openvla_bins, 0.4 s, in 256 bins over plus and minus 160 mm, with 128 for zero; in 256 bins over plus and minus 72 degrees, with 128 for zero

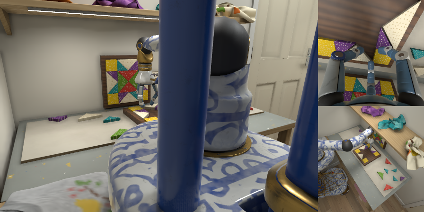R -63 -15 982, -2 96 30, -98 4 -18, 39, tips 0 -28 147, 24 14 147, -24 14 147. Base. Camera 339, 2 -96 -29

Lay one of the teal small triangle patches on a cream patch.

79 136 101 127 179 143 71 128 128 128 128 128 128 128 128 128 128 128 128
